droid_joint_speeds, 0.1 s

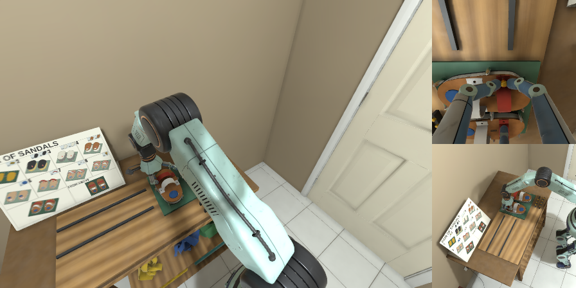R joints 10 43 83 0 45 39, 562 -108 69, 2 -3 -100, 66 -75 4, 72, tips 0 -15 146, 13 6 147, -88 51 135. Torso joints 278. Base. Camera 23 143 737, 46 -61 -65, -80 -60 0

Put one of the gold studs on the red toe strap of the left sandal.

[-0.02, 0.03, -0.02, -0.01, -0.01, 0.02, 0.51, 0.000, 0.000, 0.000, 0.000, 0.000, 0.000, 0.000, 0.000, 0.000, 0.000, 0.000, 0.000, 0.00]
